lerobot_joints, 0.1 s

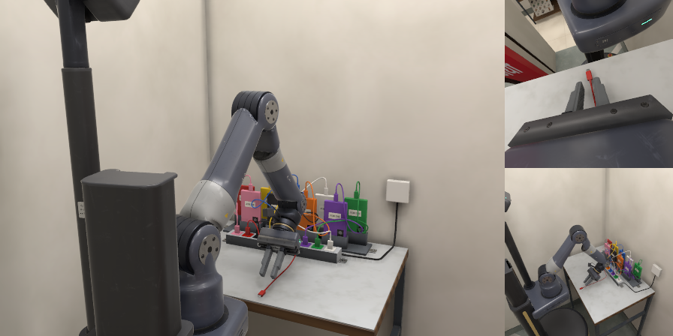R joints 20 49 94 -7 87 -6, 300 -118 44, -76 14 -64, 17 98 0, 21. Torso joints 494. Base. Camera -803 -391 590, 94 27 -22, 27 -96 -1
{"j1.pos": 20.0, "j2.pos": 48.6, "j3.pos": 94.0, "j4.pos": -7.5, "j5.pos": 87.2, "j6.pos": -6.2, "grip.pos": 19, "t1.pos": 494.5, "forward.pos": 0.0, "left.pos": 0.0, "turn_left.pos": 0.0}

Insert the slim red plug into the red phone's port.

{"j1.pos": 20.6, "j2.pos": 49.2, "j3.pos": 97.9, "j4.pos": -8.0, "j5.pos": 82.6, "j6.pos": -5.9, "grip.pos": 19, "t1.pos": 494.5, "forward.pos": -0.1, "left.pos": -0.1, "turn_left.pos": 0.0}
